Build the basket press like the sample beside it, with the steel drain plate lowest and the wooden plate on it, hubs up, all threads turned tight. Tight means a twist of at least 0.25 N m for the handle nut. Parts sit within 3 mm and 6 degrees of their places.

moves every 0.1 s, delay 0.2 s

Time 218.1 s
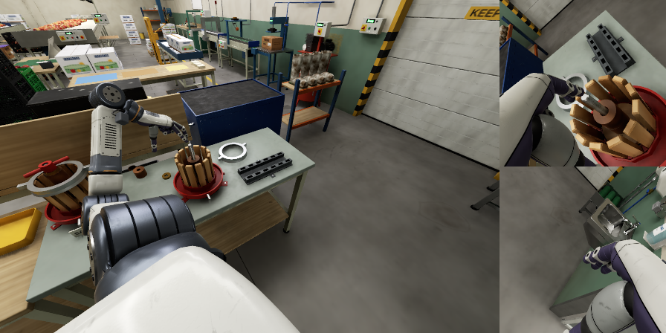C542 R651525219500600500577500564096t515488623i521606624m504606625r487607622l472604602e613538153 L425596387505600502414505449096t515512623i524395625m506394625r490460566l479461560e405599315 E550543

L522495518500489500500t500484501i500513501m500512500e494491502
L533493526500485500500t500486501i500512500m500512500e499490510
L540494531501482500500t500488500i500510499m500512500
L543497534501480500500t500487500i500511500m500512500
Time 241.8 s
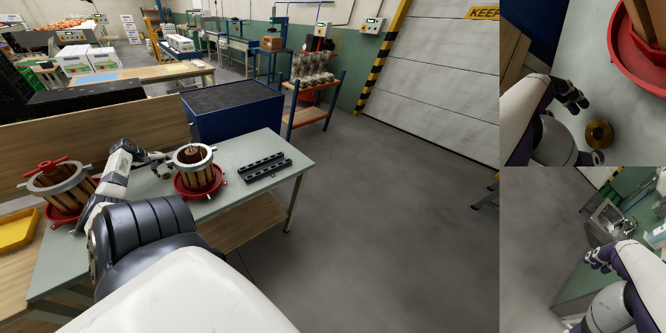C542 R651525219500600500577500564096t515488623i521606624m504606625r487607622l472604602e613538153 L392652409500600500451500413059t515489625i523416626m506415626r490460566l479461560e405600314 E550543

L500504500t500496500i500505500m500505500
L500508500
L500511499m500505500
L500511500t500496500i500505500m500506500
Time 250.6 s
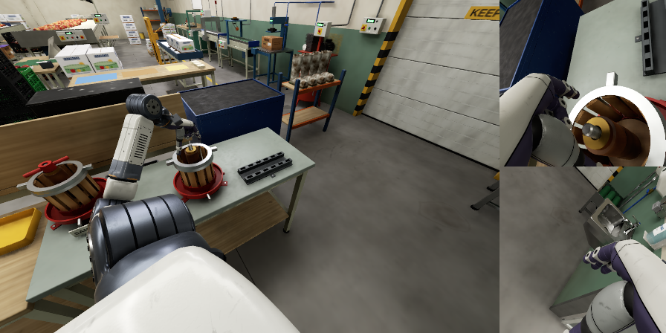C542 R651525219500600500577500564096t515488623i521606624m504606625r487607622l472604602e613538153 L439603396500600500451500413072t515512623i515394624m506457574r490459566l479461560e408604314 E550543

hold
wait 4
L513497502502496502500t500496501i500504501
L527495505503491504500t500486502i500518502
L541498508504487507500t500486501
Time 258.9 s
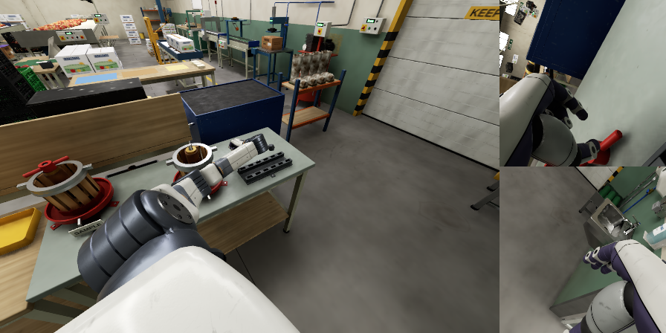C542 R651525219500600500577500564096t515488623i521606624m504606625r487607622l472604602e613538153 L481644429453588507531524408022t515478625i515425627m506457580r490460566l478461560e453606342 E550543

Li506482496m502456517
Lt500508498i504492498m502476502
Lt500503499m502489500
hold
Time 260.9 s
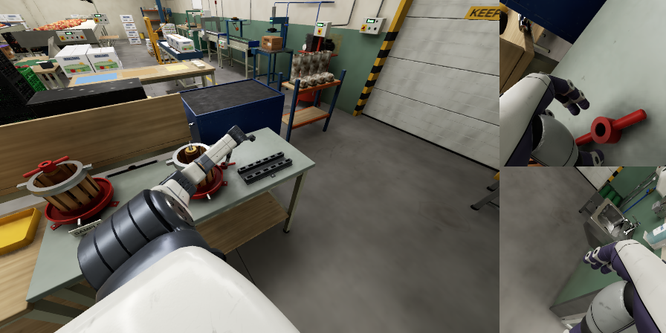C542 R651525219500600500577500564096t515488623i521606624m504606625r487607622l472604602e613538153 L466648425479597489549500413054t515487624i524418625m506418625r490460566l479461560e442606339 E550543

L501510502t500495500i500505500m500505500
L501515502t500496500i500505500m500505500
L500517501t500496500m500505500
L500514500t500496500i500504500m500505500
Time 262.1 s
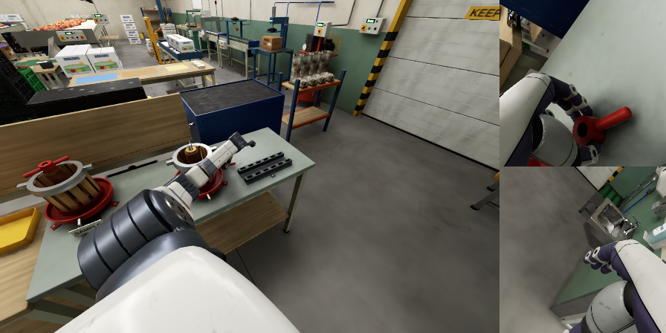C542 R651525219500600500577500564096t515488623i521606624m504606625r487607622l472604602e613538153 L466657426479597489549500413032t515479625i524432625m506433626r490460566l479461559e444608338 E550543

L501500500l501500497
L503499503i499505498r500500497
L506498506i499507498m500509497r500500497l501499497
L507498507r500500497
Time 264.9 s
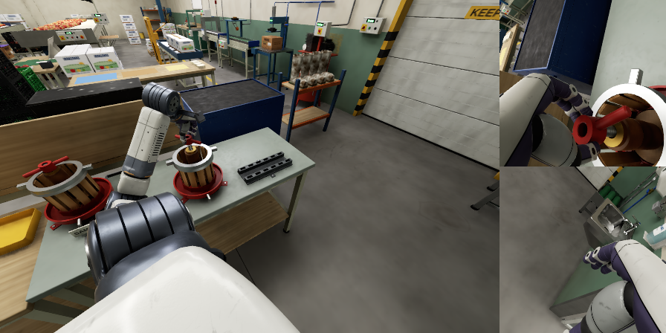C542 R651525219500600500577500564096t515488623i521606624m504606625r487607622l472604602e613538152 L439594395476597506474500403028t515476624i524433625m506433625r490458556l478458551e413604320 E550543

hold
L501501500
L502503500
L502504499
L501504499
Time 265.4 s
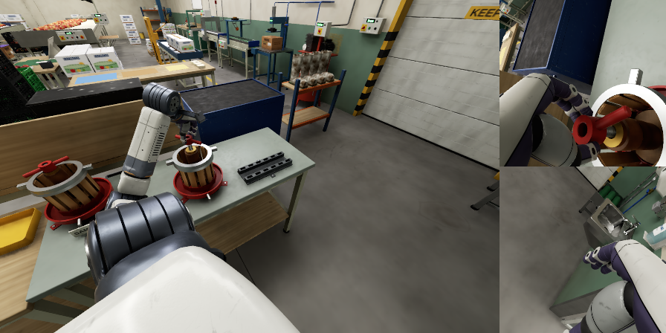C542 R651525219500600500577500564096t515488623i521606624m504606625r487607622l472604602e613538152 L440595395476597506475500403028t515476624i524433625m506433625r490458556l478458551e413604320 E550543

L500504500
L500505500
L500504500
L500504500
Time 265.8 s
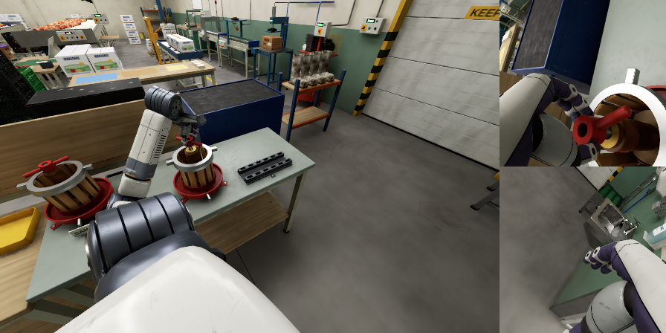C542 R651525219500600500577500564096t515488623i521606624m504606625r487607622l472604602e613538153 L440597395476597506475500403028t515476624i524433625m506433625r490458556l478458551e413606319 E550543

L500504500
L500504499
L501503499
L500499500
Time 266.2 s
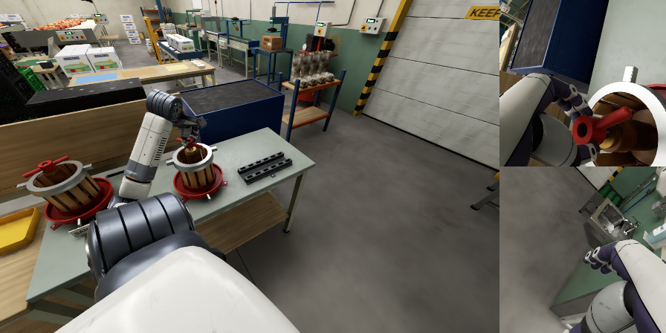C542 R651525219500600500577500564096t515488623i521606624m504606625r487607622l472604602e613538152 L440599395477597506475500403028t514476624i524433625m506433625r490458556l478458551e414606318 E550543

Lt503479494i499508498m500512495r500499499
hold
L501499499
hold
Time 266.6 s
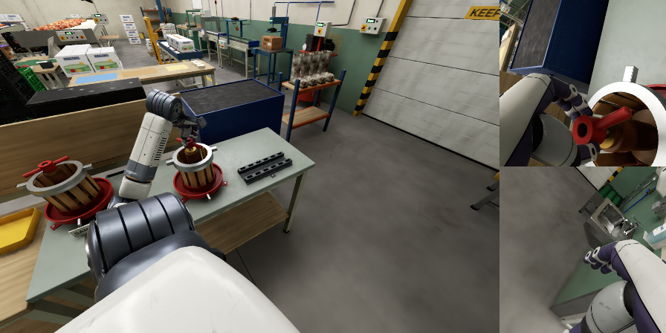C542 R651525219500600500577500564096t515488623i521606624m504606625r487607622l472604602e613538152 L440598395476597506475500403028t515476624i524433625m507434625r490457556l478458551e414606318 E550543

hold
L501500499500507500500
L501500498501515500500
L500500498500518500500
L500500498500518500500
L501500499500519500500
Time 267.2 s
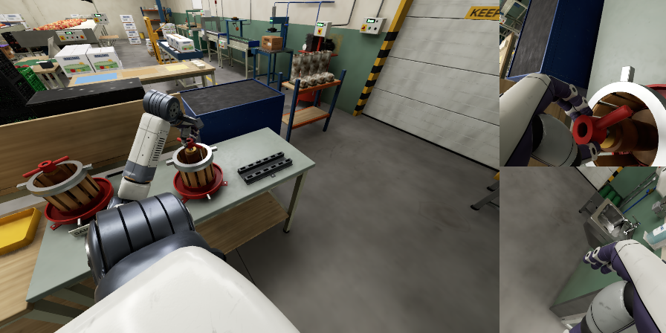C542 R651525219500600500577500564096t515488623i521606624m504606625r487607622l472604602e613538152 L440599395477597509465500406028t515476624i524433625m507433625r490457556l478458551e413607317 E550543

L500500499500519500500
L500500498500518500500
L500500499500518500500
L500500499500519500500
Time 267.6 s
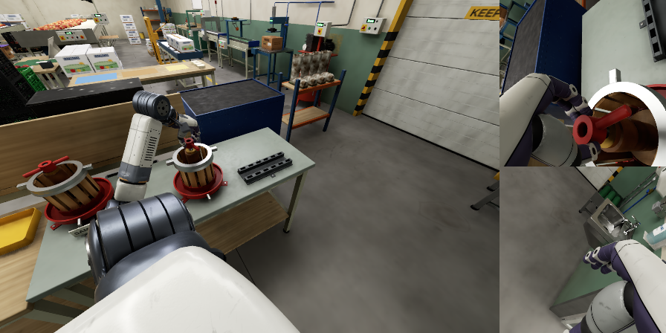C542 R651525219500600500577500564096t515488623i521606624m504606625r487607622l472604602e613538153 L440599395480597514442500418028t515476624i524433625m507433625r490457556l478458551e413607316 E550543

L500500499500518500500
L500500499500518500500
L500500499500517500500
L500500499500511500500
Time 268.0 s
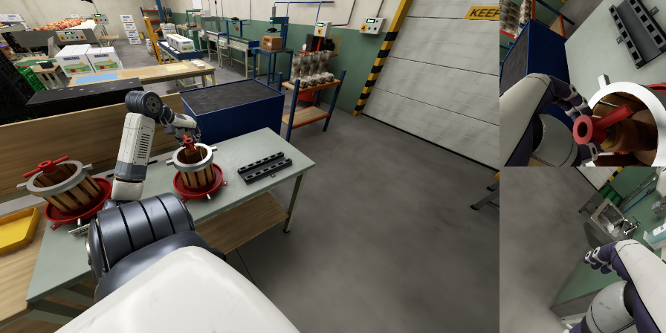C542 R651525219500600500577500564096t515488623i521606624m504606625r487607622l472604602e613538153 L440599395485597520421500438028t516476624i524433625m507434625r490457556l478458551e412606316 E550543

hold
hold
Lt501485496i499507498m499509496
Lt500495499i500502500m500503499
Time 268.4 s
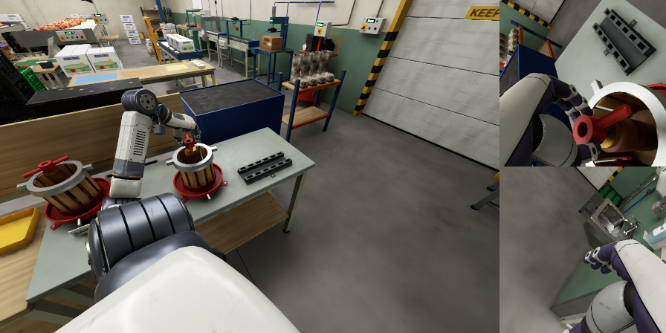C542 R651525219500600500577500564096t515488623i521606624m504606625r487607622l472604602e613538152 L440599395488597521414500449028t515476624i524433625m506434625r490457556l478458551e412605317 E550543

L500499500t500501500i500499500m500499500
L500497500t500503500i500497500m501497500
L500492500t500505500i500495500m500495500
L500486499t500509500i500490500m500488500r500502504l500501501
L500485499t500506500i500492500m500490500r500501504l501502505
L500488500t500503500m500494500r500502507l500501504
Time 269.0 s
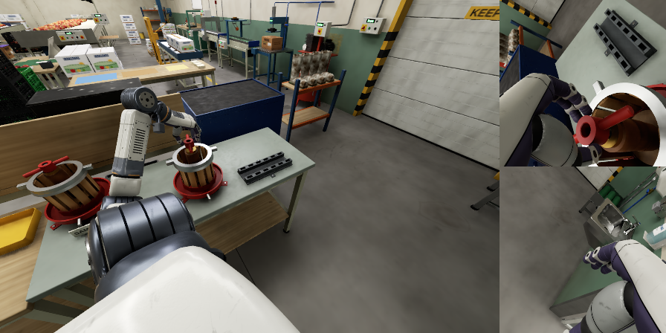C542 R651525219500600500577500564096t515488623i521606624m504606625r487607622l472604602e613538153 L440596395488597522414500449040t515482624i524427625m507427625r490458556l478459551e411604318 E550543

L500492501i500499500l500501503
Lm500501500r500500504l500500502
L500500500r500500502
Lr500500502l500500502
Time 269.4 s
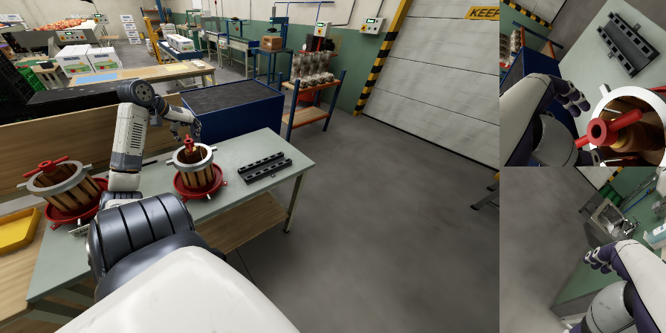C542 R651525219500600500577500564096t515488623i521606624m504606625r487607622l472604602e613538153 L440592395488597522414500449049t515485624i524422625m507421625r490460563l478460555e411602320 E550543

Lr500500502
Lr500500502l500500502
hold
Lt515494501i501489500m500495501r500501501l501500501
Lt541471493i502467495m500480502r500502514l501503506
Lt552449477i502449483m499456497r496477546l497494529
Lt537434460i502452476m498441485r492425549l488458545
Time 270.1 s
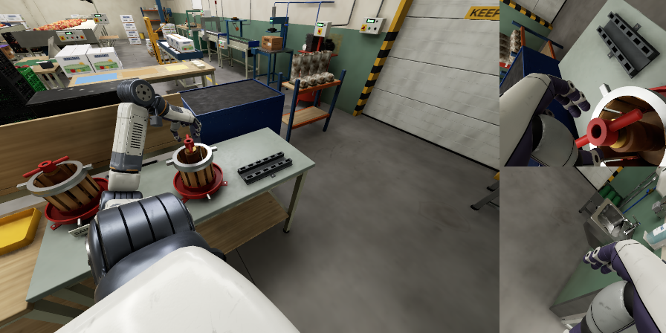C542 R651525219500600500577500564096t515488623i521606624m504606625r487607622l472604602e613538153 L440592395488597521414500449049t518484625i524420625m507421626r490460566l478460559e411602320 E550543

Lt505437455i500472482m498452480r492396514l477425525
Lt486457469i500487490l483428501
Lt491482485i500493493m499490491r501471486l495455483
Lt496498500i497506506m499501500r501497498l500484488
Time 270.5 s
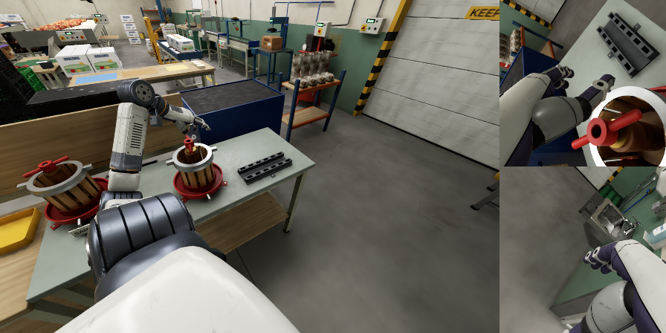C542 R651525219500600500577500564096t515488623i521606624m504606625r487607622l472604602e613538153 L440592395488597521414500449040t572418589i526365605m505361615r483394621l464425605e411602320 E550543

Lt498515510i491536524m499537517r501521513l502502501
Lt487529514i491568526m500586505r504570510l507540515
Lt475541508i495576514m502594470r506593476l515574498
Lt467541496i499558501m502563453r506572451l515571469
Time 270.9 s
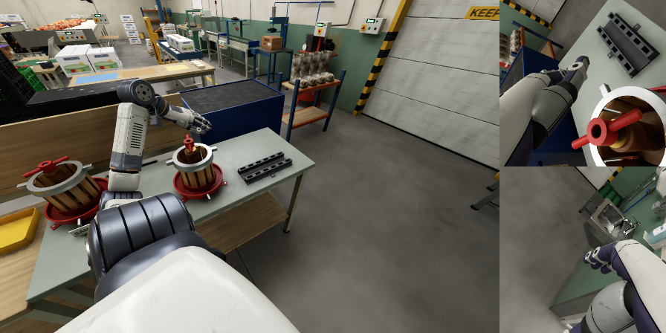C542 R651525219500600500577500564096t515488623i521606624m504606625r487607622l472604602e613538153 L440592395488597521414500449021t560402579i522372612m504361614r483366607l459381589e411602320 E550543

Lt475530492i501530496r503530453l506540457
Li500509498l505510474
Lt494504497i501505499m500501494l504500491
L501500499499500500500t497502499r500500498l501500497
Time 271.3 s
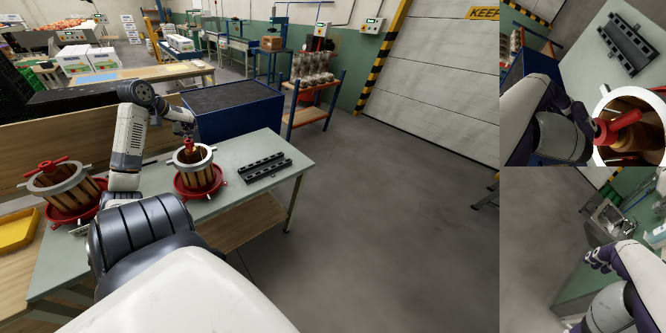C542 R651525219500600500577500564096t515488623i521606624m504606625r487607622l472604602e613538153 L440592395488597521414500449000t529449584i516447626m506455580r490460573l474462570e411602320 E550543

L504500498497501498500e497496500
L508499496495501495500t499502499i500501500e495494500
L512499492493501492500e493494498
L516501489491501489500e492495495
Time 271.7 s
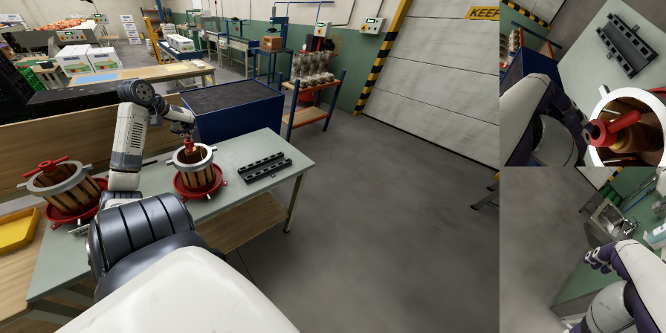C542 R651525219500600500577500564096t515488623i521606624m504606625r487607622l472604602e613538153 L440592395489597520414500450000t522455581i517452625m506456575r490460567l478462560e410601320 E550543

L516507489491500489500e493498492
L514514491492500491500e497505491
L508518495495500494500e501509491
L502517497
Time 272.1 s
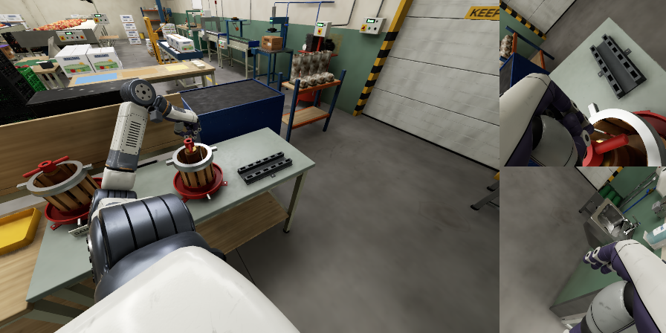C542 R651525219500600500577500564096t515488623i521606624m504606625r487607622l472604602e613538153 L447593390502600508414506450000t521456580i518453624m506456575r490460566l478462560e407599318 E550543

L493511493
L483504487
L467501488e490499484
L455501497i500499500e484490486
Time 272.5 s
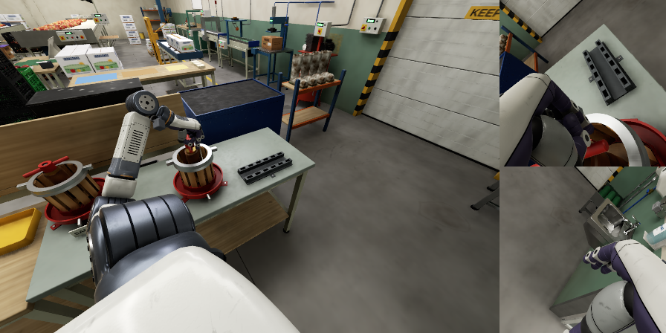C542 R651525219500600500577500564096t515488623i521606624m504606625r487607622l472604602e613538152 L448600388507600504414508450000t521456580i518453624m506456575r490460566l478462560e408603314 E550543

L455501517e487482502
L468500536e495478520
L491500548i499498501e502475531
L515501547i499498501e506477532
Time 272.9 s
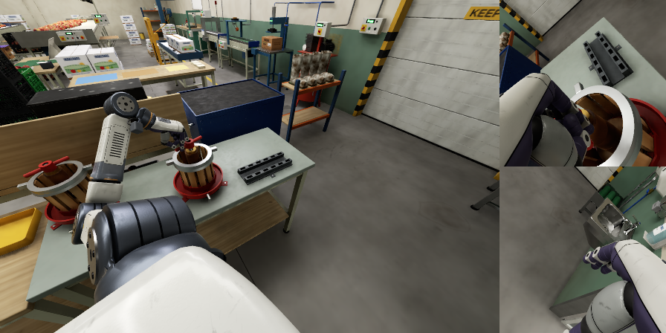C542 R651525219500600500577500564096t515488623i521606624m504606625r487607622l472604602e613538153 L432600388508600504414509450000t521456580i518454624m506456575r490460566l478462560e403600311 E550543

L536501532e507486523
L547501511i499496501
L545500485i499495502
L534500466i499497501
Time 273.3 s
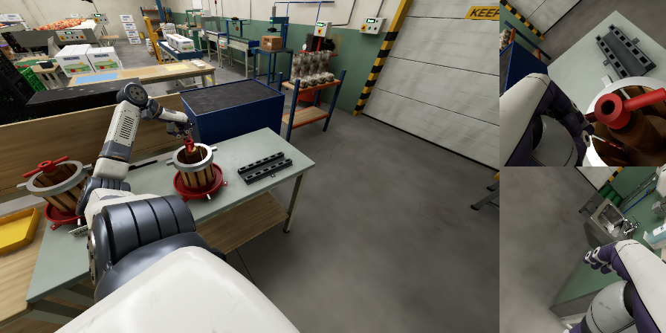C542 R651525219500600500577500564096t515488623i521606624m504606625r487607622l472604602e613538152 L436600404507600503414508450000t521456580i518455623m506456575r490460566l478462560e405591322 E550543

L512501454
L489501453i500499500
L467501466
L454501485e492502482
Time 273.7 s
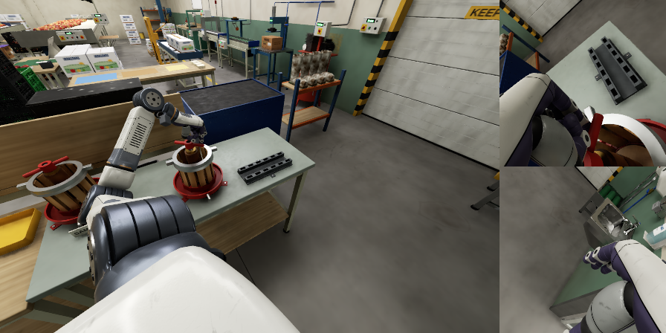C542 R651525219500600500577500564096t515488623i521606624m504606625r487607622l472604602e613538152 L449600394507600504414508450000t521456580i517450625m506456575r490460566l478462560e405598316 E550543

L454501511i500501500
L464501532i500502500
L486501546
L509501548i500502499
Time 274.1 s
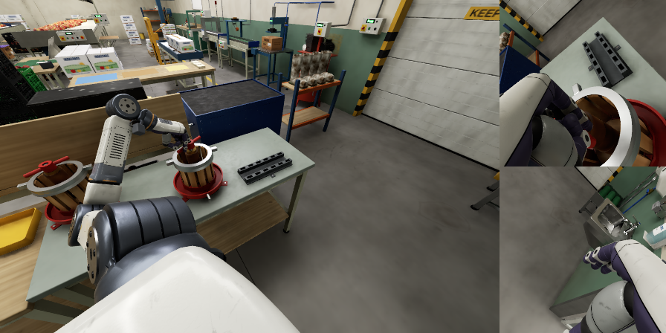C542 R651525219500600500577500564096t515488623i521606624m504606625r487607622l472604602e613538153 L433601387507600504414509450000t521456580i517448626m506456575r490460566l478462560e403600309 E550543

L531500536i500502499
L542500520i500502499
L532500507
hold
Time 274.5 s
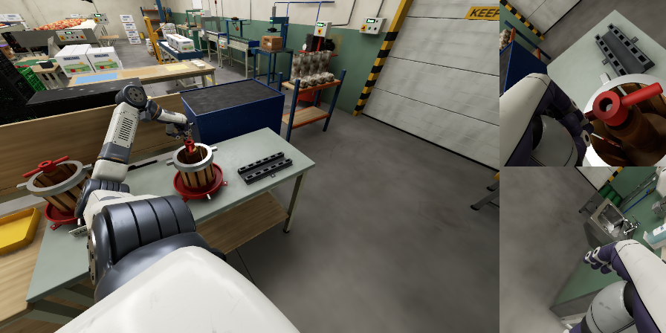C542 R651525219500600500577500564096t515488623i521606624m504606625r487607622l472604602e613538152 L437601405507600503414508450000t521456580i518454623m506456575r490460566l478462560e406591322 E550543

Li500499501
hold
hold
L516501484i500499500
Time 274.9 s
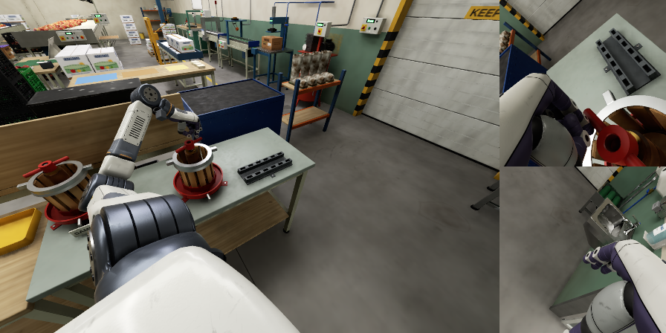C542 R651525219500600500577500564096t515488623i521606624m504606625r487607622l472604602e613538153 L443601406507600504414508450000t521456580i518454624m506456575r490460566l478462560e406591323 E550543

L527501467e496515481
L517501454
L495500452i499498501
L471500463i499497501
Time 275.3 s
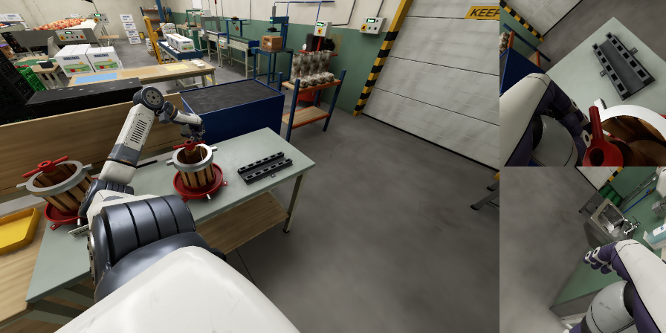C542 R651525219500600500577500564096t515488623i521606624m504606625r487607622l472604602e613538152 L448602399507600504414508450000t521456580i518453624m506456575r490460566l478462560e405595319 E550543

L456500480
L453501506i500504499
L460502528i501504499
L481501543i500504499
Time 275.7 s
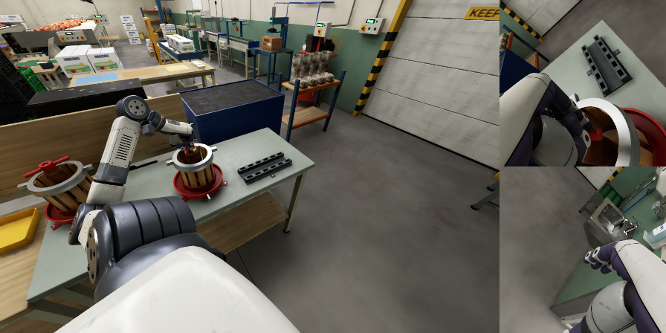C542 R651525219500600500577500564096t515488623i521606624m504606625r487607622l472604602e613538153 L439602385507600505414509450000t521456580i517449626m506456575r490460566l478462560e403602308 E550543

L503501548
L527501539
L543500523i500499500e505489517
L548500497
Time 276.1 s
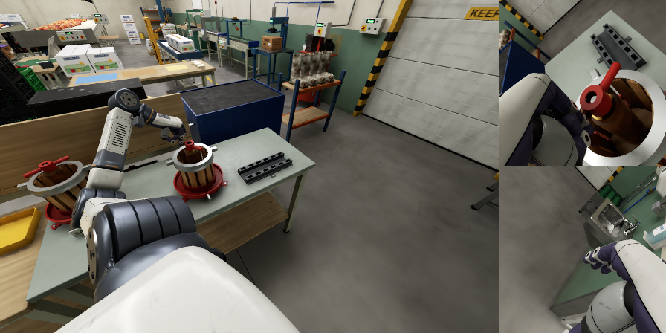C542 R651525219500600500577500564096t515488623i521606624m504606625r487607622l472604602e614538153 L431602400508600504414508450000t521456580i518455624m506456575r490460566l478462560e404594318 E550543

L542501475i499496501
L522501458i499496502
L500500451i499496502
L475500459i499497501
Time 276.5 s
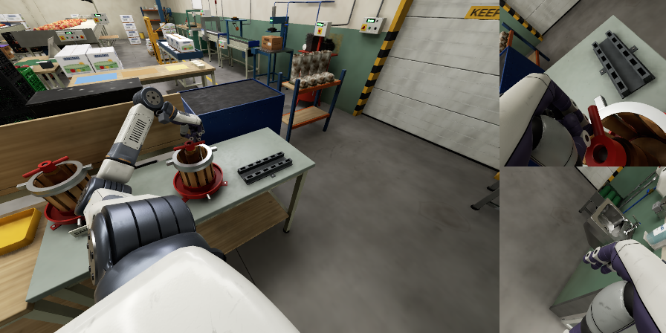C542 R651525219500600500577500564096t515488623i521606624m504606625r487607622l472604602e613538152 L448603401507600504414508450000t521456580i518454623m506456575r490460566l478462560e405594320 E550543

L459501475i500501499
L452501500i500503499
L457502523i500502499e494485510
L476501541
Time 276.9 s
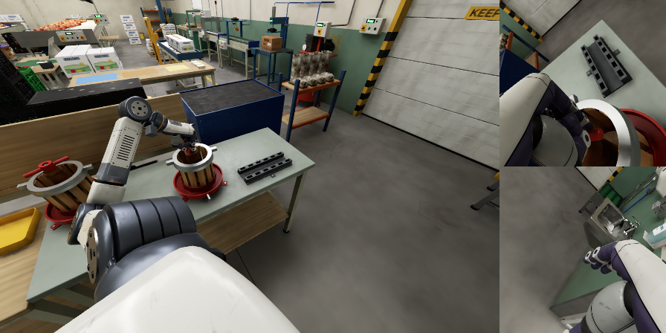C542 R651525219500600500577500564096t515488623i521606624m504606625r487607622l472604602e613538153 L441603385507600505414509450000t521456580i517450625m506456575r490460566l478462560e403602308 E550543

L497501548
L522500542i500499500
L540501528
L548501503i499494502
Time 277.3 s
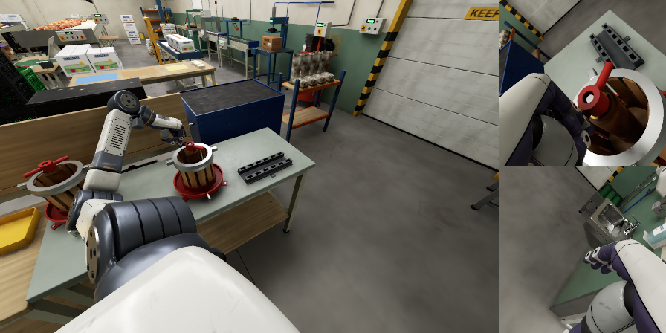C542 R651525219500600500577500564096t515488623i521606624m504606625r487607622l472604602e614538153 L430603399508600504414509450000t521457580i518455623m506456575r490460566l478462560e403594316 E550543

L545500481
L530500466i499494502e496515480
L513500464
L503501476i499497501
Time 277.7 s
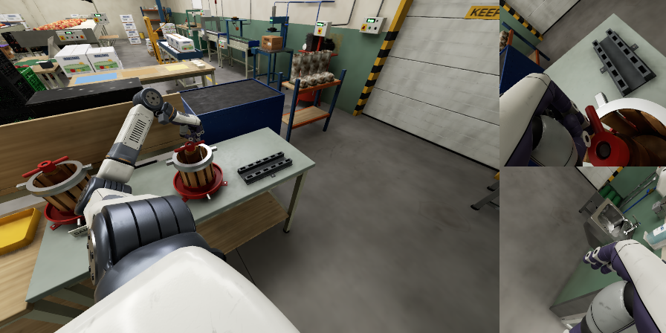C542 R651525219500600500577500564096t515488623i521606624m504606625r487607622l472604602e613538152 L449603400507600504414508450000t521457580i517453624m506456575r490460566l478462560e404595318 E550543

hold
L500500500
Li500501500
Li500502499
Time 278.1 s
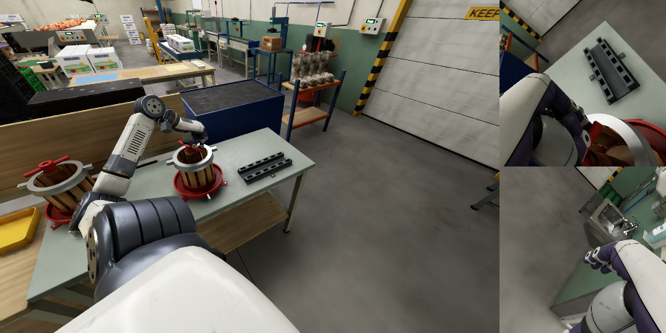C542 R651525219500600500577500564096t515488623i521606624m504606625r487607622l472604602e613538153 L451604392507600504414508450000t521456580i517450625m506456575r490460566l478462560e403597314 E550543

L499500498
L498500496i500502500
L498500495i500498501
L498500494i500499500
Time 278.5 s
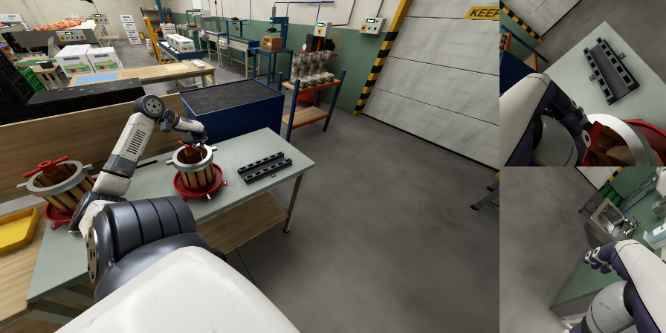C542 R651525219500600500577500564096t515488623i521606624m504606625r487607622l472604602e613538153 L450604392507600504414508450000t521456580i517451625m506456575r490460566l478462560e403598314 E550543

L497500494i501503499
L497500494i500504499
L497500494
L497500494
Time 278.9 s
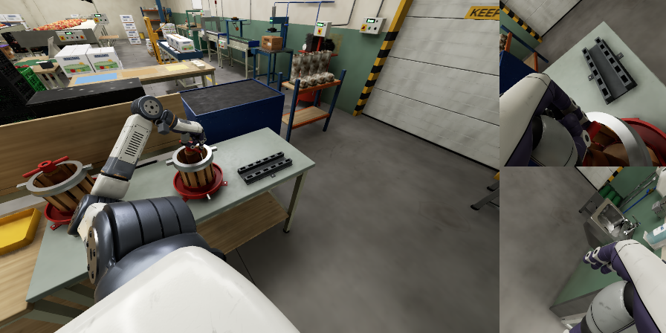C542 R651525219500600500577500564096t515488623i521606624m504606625r487607622l472604602e613538153 L449604390507600504414508450000t521456580i517448626m506456575r490460566l478462560e403599312 E550543

L496500495i501507498
L495500495i501507498
L495500494i501508497
L494500494i501509497
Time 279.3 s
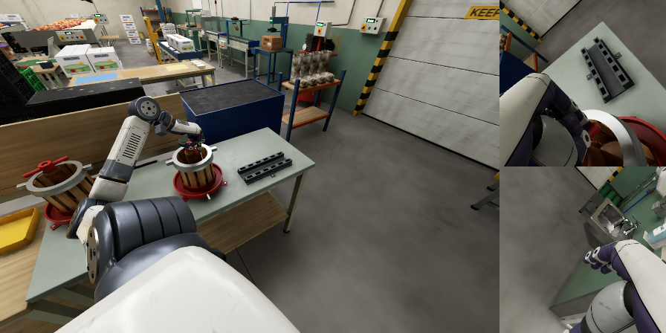C542 R651525219500600500577500564096t515488623i521606624m504606625r487607622l472604602e613538152 L448603388507600504414508450000t521456580i517448626m506456575r490460566l478462560e403599310 E550543

L494500494
L493501494i502510497
L492501494
L492500494i502512496
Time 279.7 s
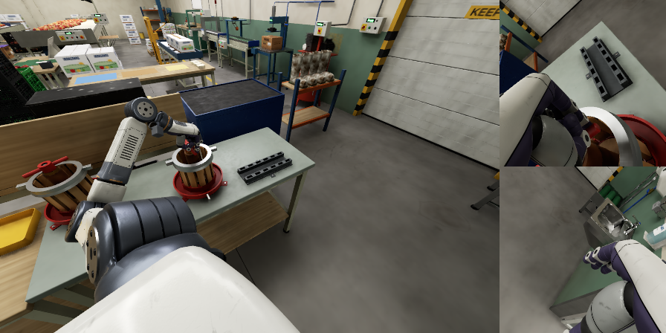C542 R651525219500600500577500564096t515488623i521606624m504606625r487607622l472604602e613538152 L447603386507600504414508450000t521456580i516448626m506456575r490460566l478462560e402600308 E550543

L491501494i502516495
L491501495i503518494
L499500499500500500500i503520493
Li503521493
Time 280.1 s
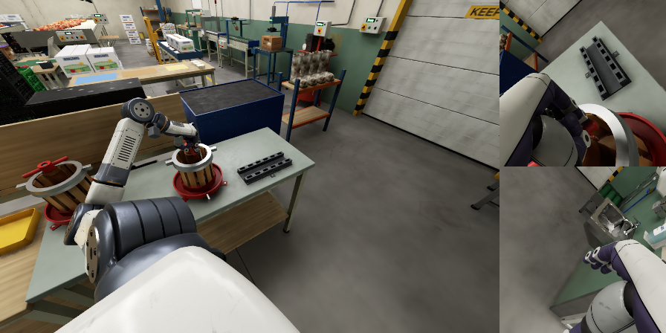C542 R651525219500600500577500564096t515488623i521606624m504606625r487607622l472604602e613538152 L445603385507600504414509450000t521456580i516443627m506456575r490460566l478462560e402601307 E550543

Li503522492
hold
hold
Li501520492
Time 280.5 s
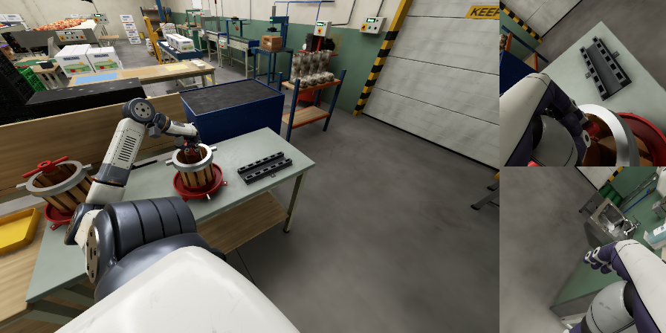C542 R651525219500600500577500564096t515488623i521606624m504606625r487607622l472604602e613538152 L446603385508600505414509450000t521456580i516446626m506456575r490460566l478462560e402601307 E550543

Li501520491
L500496498i501521491
L504490502499500500500i503522491
L504483503i505522491
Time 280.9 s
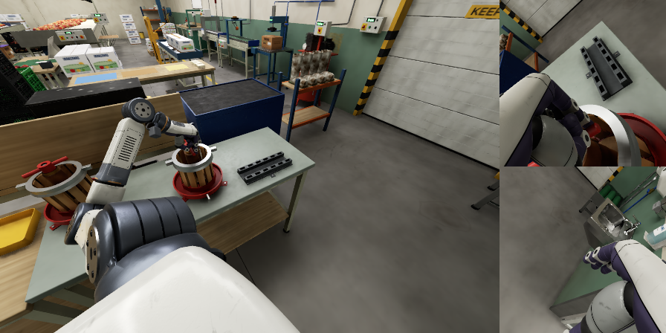C542 R651525219500600500577500564096t515488623i521606624m504606625r487607622l472604602e613538152 L446603385507600505414509450000t521456580i518448626m506456575r490460566l478462560e402601307 E550543

L501479501i504517492
L500485500i501503499
Li499494502
Li498491504
